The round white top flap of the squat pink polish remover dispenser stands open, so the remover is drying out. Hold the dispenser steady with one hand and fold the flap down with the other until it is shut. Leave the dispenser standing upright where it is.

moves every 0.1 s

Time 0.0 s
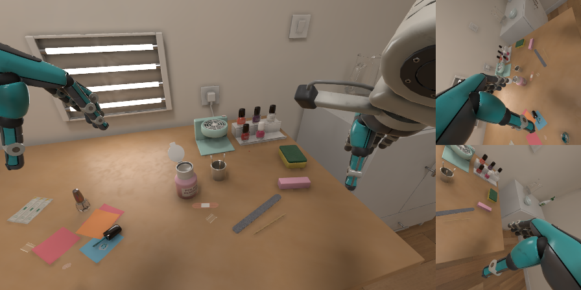C533 R539537297500600500550500587063t510492581i514569582m503570583r492570580l481569568e566516243 L463525292500600500450500413063t510508581i514431582m503430583r492430580l481431568e415521256

R500500498 L500500498
Lt500501500i500498500
Lt500505498i500493497m500496498r500498499
R501499499 Lt500511494i500488493m500490494r500493496l500496498
Lt499514491i500482488m500487492r500487492l499492494
Lt500512490i500489491m500488492r500486491l498488489
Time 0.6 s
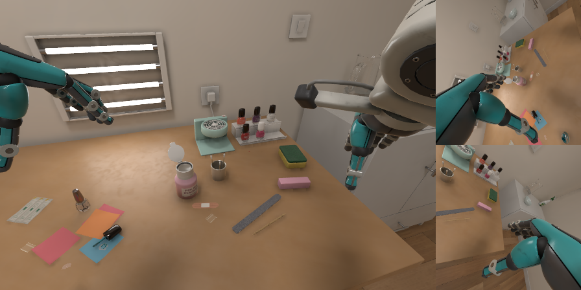C533 R539537297500600500550500587063t510492581i514569582m503570583r492570580l481569568e566516244 L463525292500600500450500413063t510518576i514420577m503422578r492423577l481429566e415521256

Li500492493m500490493r500491494l498488489
Li500496495r500494495
Li500498498m500497498
Ll500498498
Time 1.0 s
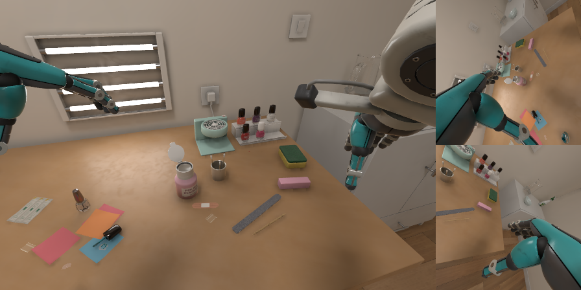C533 R539537297500600500550500587063t510492581i514569582m503570583r492570580l481569568e566516244 L463525292500600500450500413063t510524570i514412570m503412571r492413569l479417555e415521256

Le501504510
Le502512522
L501499499e505516531
Le506516529
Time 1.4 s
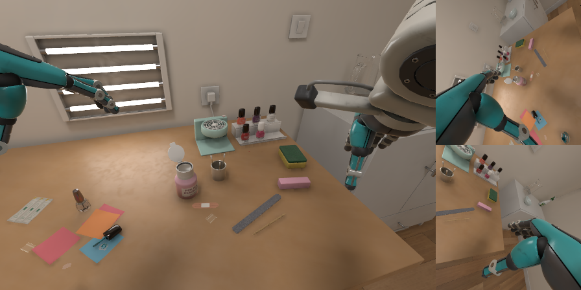C533 R539537297500600500550500587063t510492581i514569582m503570583r492570580l481569568e566516244 L463525292500600500450500413063t510524569i514412570m503412571r492412568l480417554e416525263

Le506512522
Le506509517
hold
L500500498e504504508
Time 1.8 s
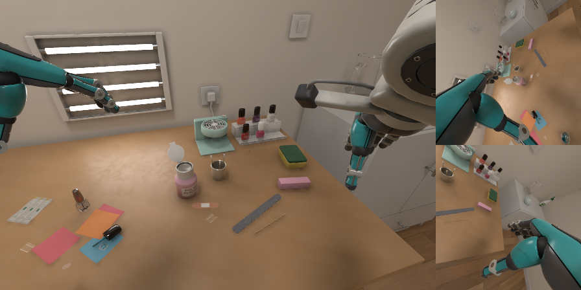C533 R539537297500600500550500587063t510492581i514569582m503570583r492570580l481569568e566516243 L463525292500600500450500413063t510524569i514412570m503412571r492412568l480417554e419528270

Le503504507
R500500498
hold
Le502502503
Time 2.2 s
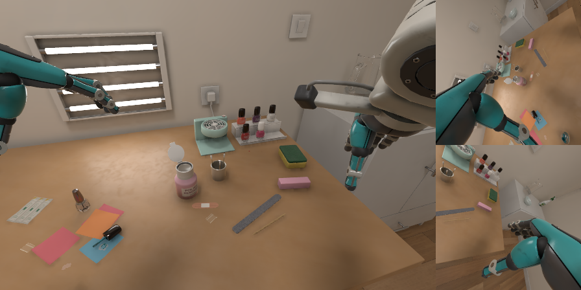C533 R539537297500600500550500587063t510492581i514569582m503570583r492570580l481569568e566516243 L463525292500600500450500413063t510524569i514412570m503412571r492412568l480417554e419529272

hold
L500500499t500499502i500504503m500504503r500503503l501503504
R497501501501497500500 L500505506501496496500t500496504i500506504m500506504r500505504l501504505
R492503504501494500500 L501512515502491491500t500496504i500506504m500506504r500505504l501504505
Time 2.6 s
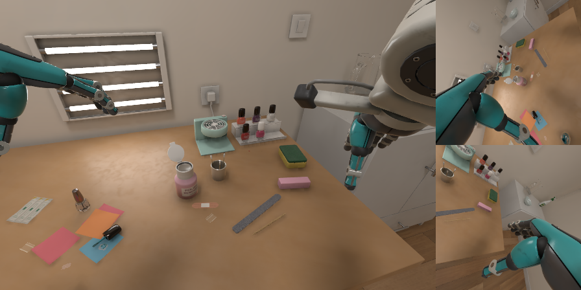C533 R538537297500600500548500587063t510492581i514569582m503570583r492570580l481569568e566516244 L463526293502600500452501412063t510523571i514416572m503415573r492414571l480419557e420531274

R488505508501491500500e497503504 L501516522502489487500i500505503m500505503r500505504l501503503e500527504
R487507510501490500500e494505508 L501518524502488486500i500503502
R486507510501489500500 L500520525502486486500t500499501r500502501
R486507510501489500500 L501520524503486486500t500498502
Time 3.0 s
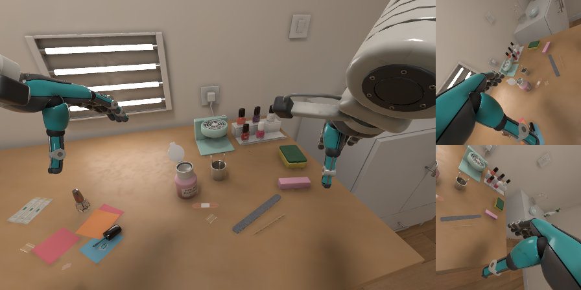C533 R534540301500600501538499593063t510492581i514569582m503570583r492570580l481569568e564518247 L464533302519598504467510406063t510520574i514420575m503420576r492419574l481422560e420543274

R486507510502489500500 L501520524503487486500t500495503i500503502m500503501
R486508510502489500500 L501521523502487485500t500501499i500500501m500500501
R486508510501489500500 L501522523502487485500t501500500i500499500m500499500
R486508510501489500500 L502522522502487486500t500501500m500499500
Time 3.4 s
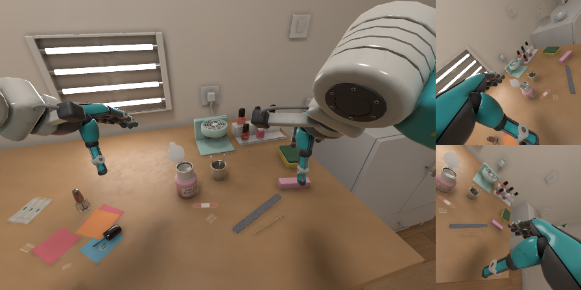C533 R527543307500600503520497598063t510492581i514569582m503570583r492570580l481569568e561520250 L465543314540591513492518402063t510519575i514421577m503420577r492419574l481422560e422556272

R486509510501489500500 L501523521502487486500
R487509510502489501500 L501524520503487486500
R487509509502489501500 L501525519503487486500
R487510509501488500500 L502525519502487486500
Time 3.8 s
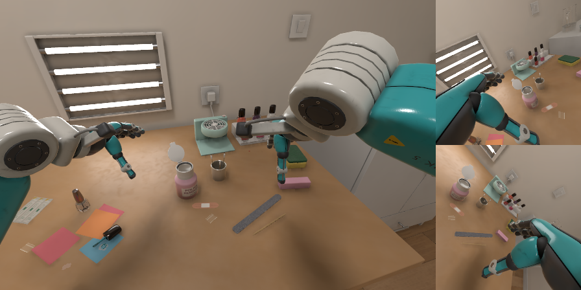C533 R521547312499600505504495600063t510492581i514569582m503570583r492570580l481569568e558523253 L466553324554580525514520403063t510518576i514420576m503420577r492419574l481422560e425566268

R487511509501488500500 L501525519502487485500
R487510509501489500500 L501526518502487485500
R488510509502489500500 L501527517502487486500e515521492
R488511509502489500500 L501526517503486486500e518520493
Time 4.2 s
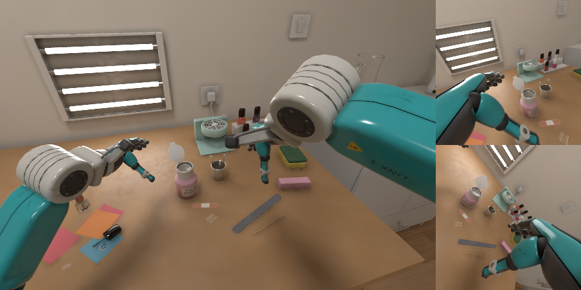C533 R516552316498600506487494599063t510492581i514569582m503570583r492570580l481569568e554527256 L467564333564567538536517408063t510518576i514420576m503420577r492419574l481422560e431576264

R488512508501489500500 L501526517503486486500
R487511508501489500500e486504506 L502527517502487485500
R488511509501489500500 L502527517502487485500
R488511509502489500500 L502527517502487486500
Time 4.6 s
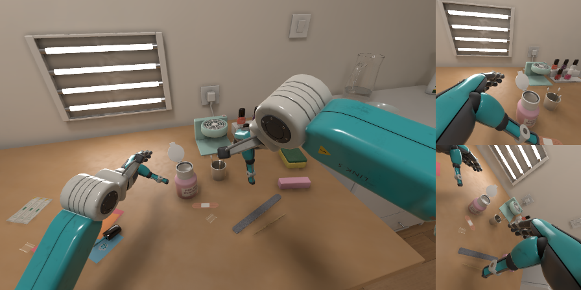C533 R510557321498600507471493596063t510492581i514569582m503570583r492570580l481569568e549529258 L467575341568551553556509418063t510518576i514420576m503420577r492419574l481422560e441584261

R489511507502490501500 L502526517502487487500
R491509505501491500500 L502524515502488487500
R495505503 L501516509501492491500
R497501500501498500500
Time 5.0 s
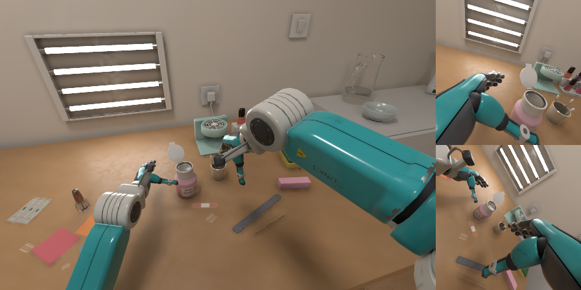C533 R506561324497600508460491591063t510492581i514569582m503570583r492570580l481569568e544533260 L468585348567538564569500428063t510518576i514420576m503420577r492419574l481422560e453589261

L500500499
hold
R501500497
hold
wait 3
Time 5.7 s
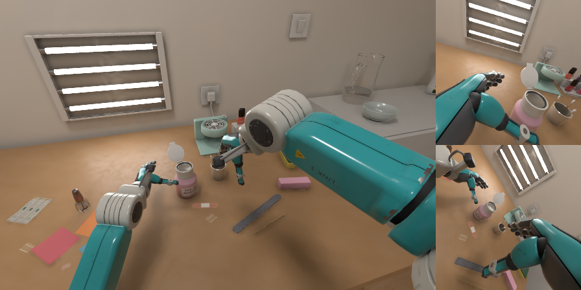C533 R506561325496600509460491591063t510492581i514569582m503570583r492570580l481569568e544533260 L468585348566538565570500428063t510518576i514420576m503420577r492419574l481422560e453589261

R501498496 L500498498
L500498497
hold
R500499497499500500500
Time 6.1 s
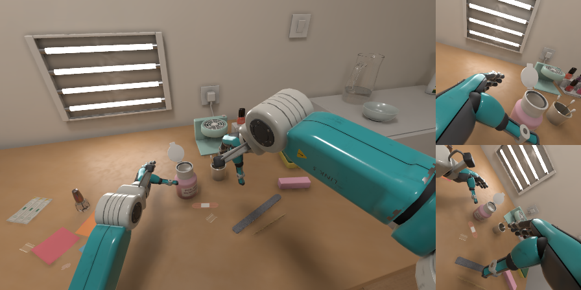C533 R506561324496600509460491591063t510492581i514569582m503570583r492570580l481569568e544533260 L468585347566538565570500428063t510518576i514420576m503420577r492419574l481422560e453589261

hold
hold
L506507504
L511516509501500500500
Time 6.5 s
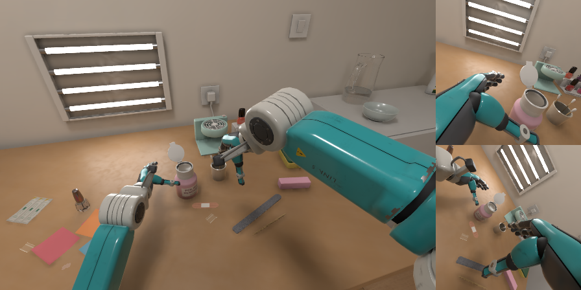C533 R506561324496600508460492591063t510492581i514569582m503570583r492570580l481569568e544533260 L469586348566538565570500428063t510518576i514420576m503420577r492419574l481422560e454589261

L515522513
L516524513
L514522512
L512519510
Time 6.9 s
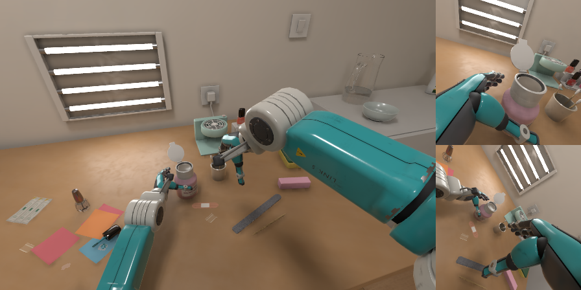C533 R506561324496600508460492591063t510492581i514569582m503570583r492570580l481569568e544533260 L475597355566537565570500428063t510518576i514420576m503420577r492419574l481422560e460589265

L510515508
L508511506
L504505502
L501501499
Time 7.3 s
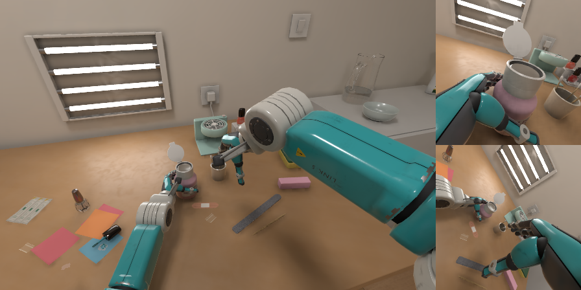C533 R506561324496600508460492591063t510492581i514569582m503570583r492570580l481569568e544533260 L478601357566537565570500428063t510518576i514420576m503420577r492419574l481422560e463588268

hold
hold
Lt500491505i500513507m500512506r500512506l500510508
Lt500488506
Li500515505m500512504r500511505l500510507
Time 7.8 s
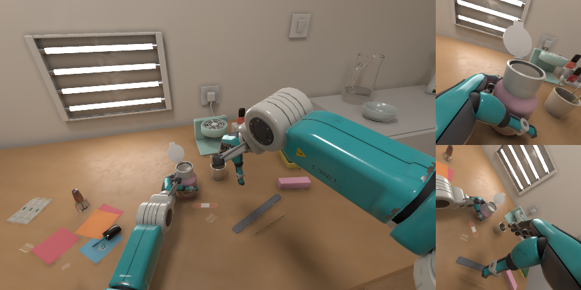C533 R506561324496600508460492591063t510492581i514569582m503570583r492570580l481569568e544533260 L478601357566537565570500428063t510510581i514430582m503430582r492429579l481431567e463588268

Lt500492502i500506501m500510501r500510502
Lt500497501i500498499m500505500r500507501
Li500501500m500501500r500507500l501505502
Lt500490502i500507501m500502500r500501500
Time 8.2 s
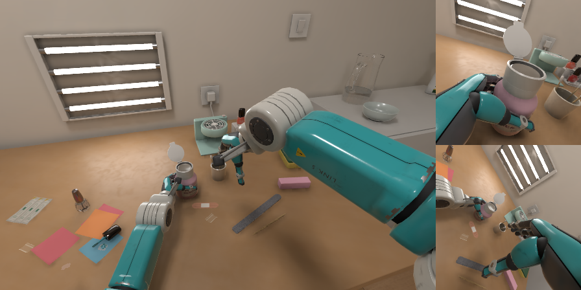C533 R506561324496600508460492591063t510492581i514569582m503570583r492570580l481569568e544533260 L478601357566537565570500428062t510507582i514434582m503435583r492436580l482436570e463588268

Lt501480502i500513502m500504500r500502500
Lt501477502i500512501m500506500r500504500
Lt501478501i500514501m500509500l500503501
Lt500479501i500515500m500510500r500506501
hold
Lm500509500
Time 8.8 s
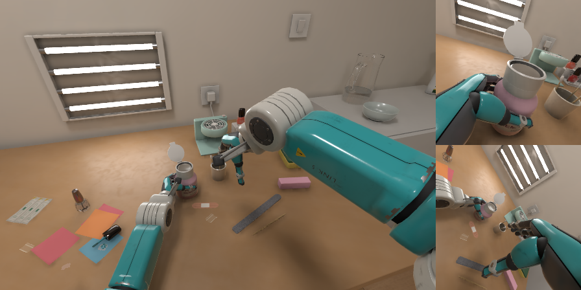C533 R506561324496600508460492591063t510492581i514569582m503570583r492570580l481569568e544533260 L478601357566537565570500428056t510503582i514437583m503437583r492437580l482440571e463588268

L501498498500501500500
L502492493500506500500
L505487487500511500500
L509489477500515500500i499513501m500507500r501504500
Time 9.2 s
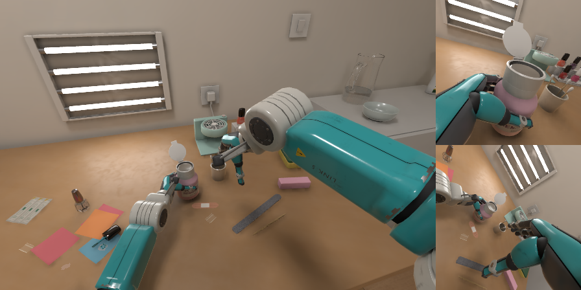C533 R506561324496600508460492591063t510492581i514569582m503570583r492570580l481569568e544533260 L479598353573538557562500421056t510503582i514437583m502437583r491437581l482441572e458588266

L513494469500517500500
L515497465500518500500
L515498465500519500500
L515499465501519499500
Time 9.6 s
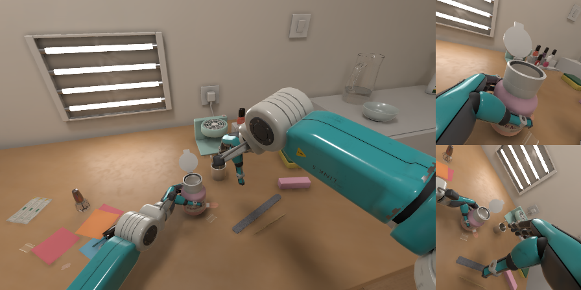C533 R506561324496600508460492591063t510492581i514569582m503570583r492570580l481569568e544533260 L486597339585538536539500408056t510503582i513437583m502437583r492437580l482441572e445586260

L515499464500519499500
L515499464500518500500
L516499465500518500500
L516499466500518500500
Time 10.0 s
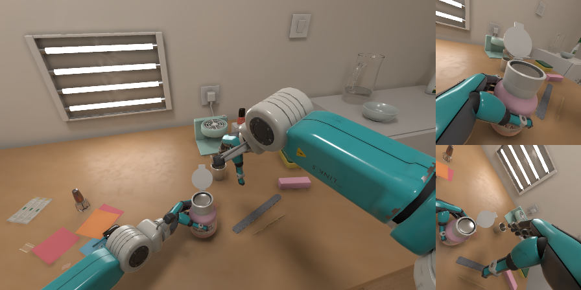C533 R506561324496600508460492591063t510492581i514569582m503570583r492570580l481569568e544533260 L492598324592537513514500401056t510503582i513437583m502437583r492437580l482441572e433580258

L514499468500518500500
L511500474501514500500
L508500481501510500500
L505501488500507500500
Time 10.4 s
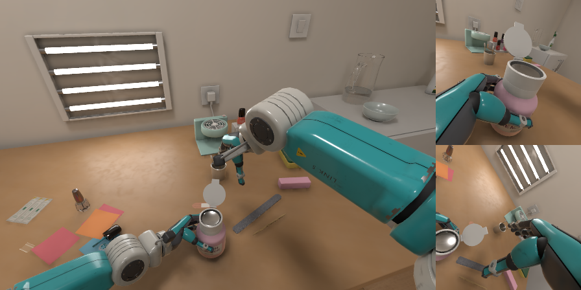C533 R506561324496600508460492591063t510492581i514569582m503570583r492570580l481569568e544533260 L496598314593538496495500400056t510503582i513437583m502437583r492437580l482441572e427572262

L503503493500505500500
L502505496500504500500
L501505498500503500500
L500503499500502500500
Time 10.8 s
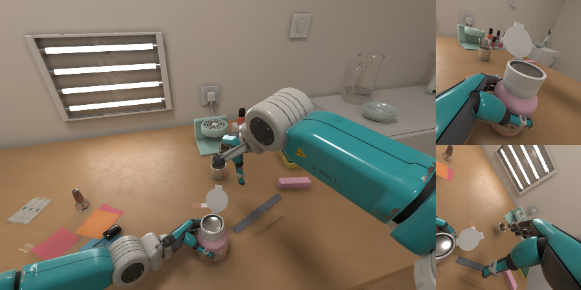C533 R506561324496600508460492591063t510492581i514569582m503570583r492570580l481569568e544533260 L497601314592537491490500401056t510503582i513437583m502437583r492437580l482441572e426567267

hold
hold
hold
R501510499
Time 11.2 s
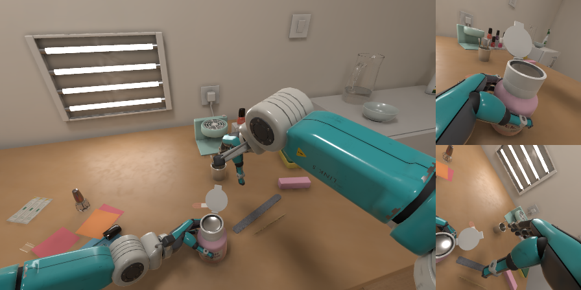C533 R506561324496600508460492591063t510492581i514569582m503570583r492570580l481569568e544533260 L497601314592537490490500401056t510503582i514437583m502437583r492437580l482441572e426566269

R501520500
R501524500
R501524499
R501525499501500500500
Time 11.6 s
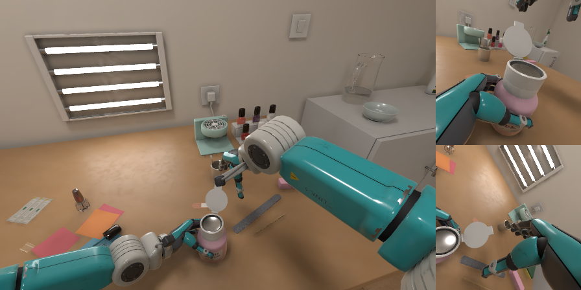C533 R507571325496600508460491591063t510492581i514569582m503570583r492570580l481569568e544538260 L497601314592537490490500401056t510503582i514437583m502437583r492437580l482441572e426566269

R501524499
R501520498
R501515497
R500510494
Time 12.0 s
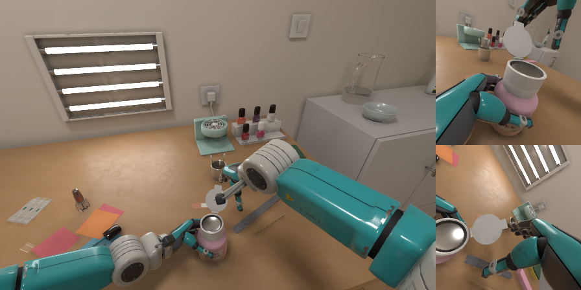C533 R507579325496600508460491591063t510492581i514569582m503570583r492570580l481569568e544542260 L497601314592537490490500401056t510503582i514437583m502437583r492437580l482441572e426566269

R499504491
R497494485
R496487479e514488497
R496488474 Lt499479501i500513500m501508499r499505500
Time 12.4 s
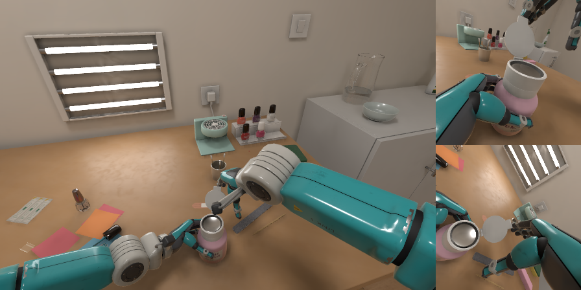C533 R505577319496600509460491591063t510492581i514570582m503570583r492570580l481569568e548541259 L497601314592537490489500401056t510503582i514437583m502437583r492437580l482441572e426566269

R495493472
R494498471
R494502471
R495508473
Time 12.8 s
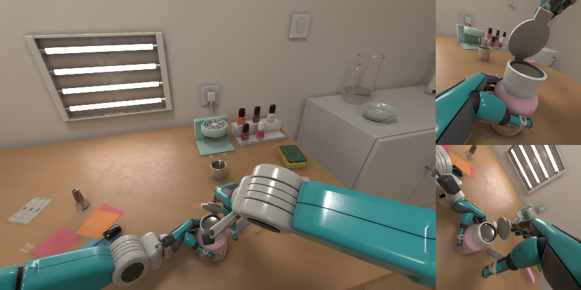C533 R503577309496600509460491591063t510492581i514570582m503570583r492570580l481569568e554538257 L497601314592537490489500401056t509503582i514437583m503437583r491437580l482441572e426566269

R496513476
R497514482
R498513488
R499511493
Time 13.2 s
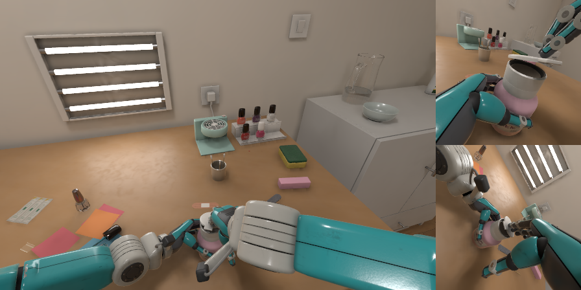C533 R501583301496600508460491591063t510492581i514570582m503570583r492570580l481569568e557541256 L497601314592537490489500401056t509503582i514437583m503437582r491437580l482441572e426566269

R499508496
R500507497
R500506497
R500503498
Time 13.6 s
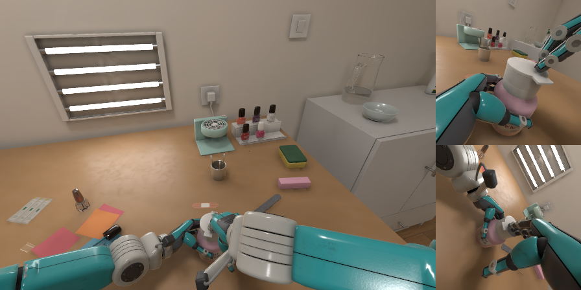C533 R501586301496600509460491591063t510492581i514570582m502570582r492570580l481569568e557543256 L497601314592537490490500401056t509503582i514437583m503437582r491437580l482441572e426566269

Lt501479501r501505501
hold
hold
R500489498
R501476498 L501497499500499500500
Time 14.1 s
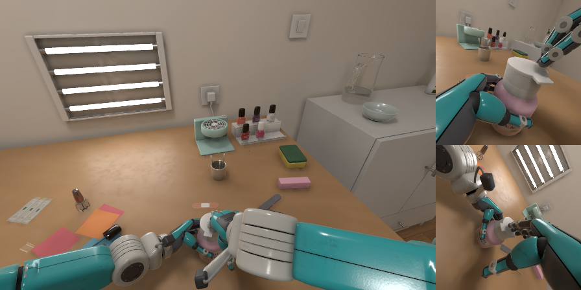C533 R501584301496600509460491591063t510492581i514570582m502570583r492570580l481569568e557543256 L497601314592537490489500401056t510503582i514437583m503437582r492437581l482441572e426566269

R502466496 L499492503500495500500
R504462491 L495487509501490500500m500507500r500504500
R507463483 L490489518501485500500
R510467477 L486494527500482500500
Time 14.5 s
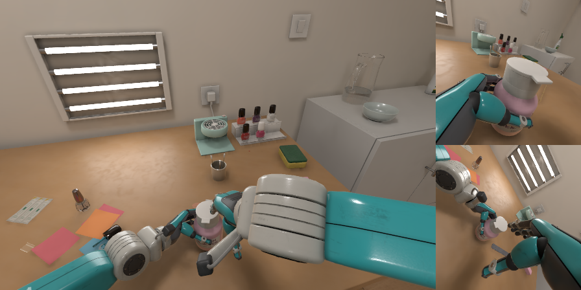C533 R503568296496600509460491591063t510492581i514570582m503570583r492570580l481569568e560533254 L494598320593538506506501400056t510503582i514437583m503437583r492437581l482441572e428574260

R511474476 L485498532500481500500
R510480479 L485499532500481500500
R506489486 L485499532500482500500
R502496494 L485499532501482500500
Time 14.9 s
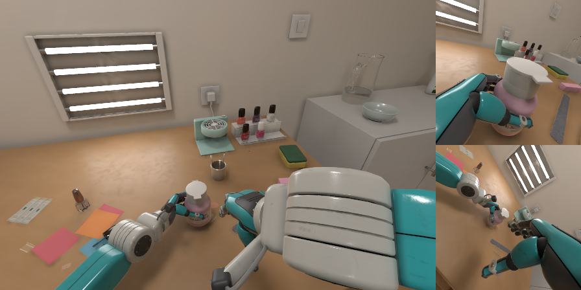C533 R506561289496600509460491591063t510492581i514570582m503570583r492570580l481569568e565528250 L487598335588538530532500405056t510503582i514437583m503437583r492437580l482441572e439584258

R500499498 L486499533501481500500
L487498533500481500500
L487498532500482500500
L487498530501483500500
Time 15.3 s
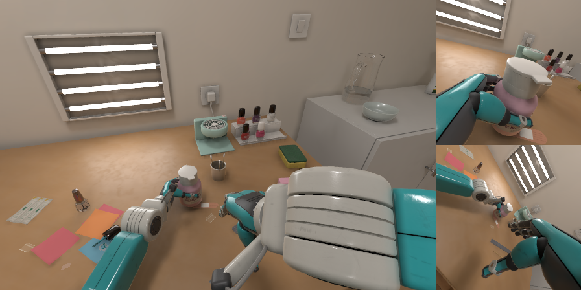C533 R506561289496600508460491591063t510492581i514570582m503570583r492570580l481569568e565528249 L481598350577538552556500417056t510503582i514437583m503437583r492437580l482441572e452588263

L490499524501486500500
L494500517501489500500
L497501510501493500500
L498503504500495501500
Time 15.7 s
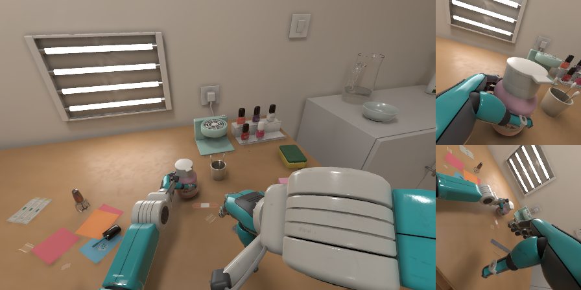C533 R506561289496600508460491591063t510492581i514570582m503570583r492570580l481569568e564528249 L478599356569537562566500425056t510503582i514437583m503437583r492437580l482441572e461588267

L499504501500496501500
L500505499500497500500
L501502499501498500500
Lt501480501m500508500r501505500
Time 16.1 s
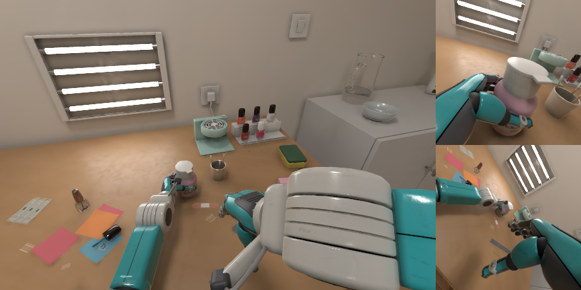C533 R506561289496600508460491591063t510492581i514570582m503570583r492570580l481569568e564528249 L478601357566537565570501428056t510503582i514437583m503437583r492437580l482441572e464588268

hold
L500499498
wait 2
Lt500485502i499510501m500506500r500504500
Lt500495501i500503500m500502500r500501500
Lt500501500i500499500m500499500r500499500l500499500
Lt500502500i500497500m500497500r500497500l500497499
Lt500504499i500495500m500495500r500496500l500495498
Lt500510494i500483492m500483493r500486495l499482489
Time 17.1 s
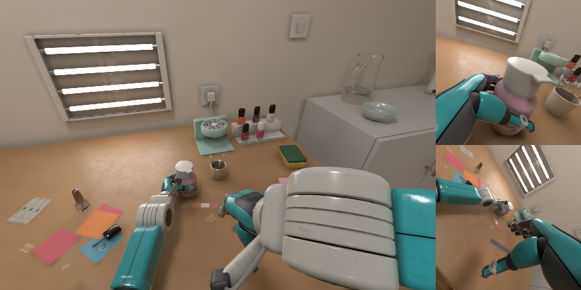C533 R506561289496600508460491591063t510492581i514570582m503570583r492570580l481569568e564528249 L478601357566537565570501428063t510508581i514433582m503434583r492434580l482438571e464588268

Lt502516490i500486493m500486494
Lt499510494i500491495r500489495
Lt499503498
hold
